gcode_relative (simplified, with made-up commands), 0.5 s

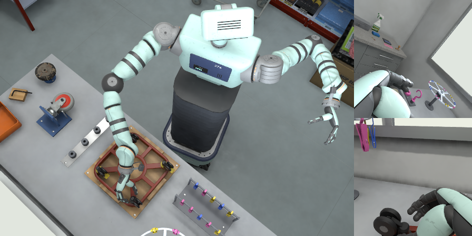R 704 -96 943, 28 61 -74, 91 -41 0, 35, tips 13 15 105, 18 64 106, 2 63 105. L 219 498 1185, 85 -50 -19, -48 -87 13, 81, tips 13 10 103, 18 -89 104, 3 -89 105. Base. Camera 858 117 2313, -38 -12 -92, -39 92 4

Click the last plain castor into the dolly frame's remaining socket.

T1 G91 G1 X-49.1 Y-20.5 Z78.6 A0.0 B0.0 C0.0 S50.4
T1 M100 (thumb) 0.1 -1.8 -0.4
T1 M100 (index) -0.1 1.8 0.0
T1 M100 (middle) 0.1 2.2 0.0
